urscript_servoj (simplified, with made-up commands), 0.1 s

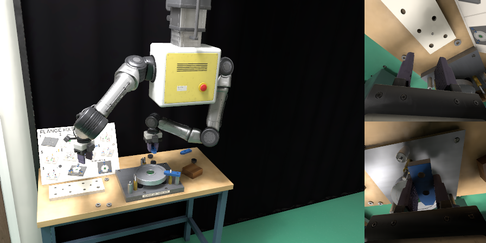R joints -15 -6 -58 107 -17 -104 52, 152 95 157, 0 -1 -100, 0 -100 1, 30. L joints -63 38 26 125 43 -69 44, 90 476 177, 0 0 -100, 65 -76 0, 40. Torso joints 619. Base. Camera -1325 610 945, 84 -40 -37, -40 -91 7
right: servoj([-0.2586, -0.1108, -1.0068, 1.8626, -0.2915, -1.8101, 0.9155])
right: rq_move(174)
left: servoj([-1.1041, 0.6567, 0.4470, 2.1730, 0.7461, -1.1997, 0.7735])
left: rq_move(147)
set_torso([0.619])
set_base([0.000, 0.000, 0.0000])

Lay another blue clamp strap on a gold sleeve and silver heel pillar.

right: servoj([-0.2500, -0.1525, -1.0111, 1.7763, -0.3004, -1.7612, 0.9402])
right: rq_move(254)
left: servoj([-1.1035, 0.6560, 0.4453, 2.1729, 0.7462, -1.1993, 0.7735])
set_base([0.000, 0.000, -0.0002])
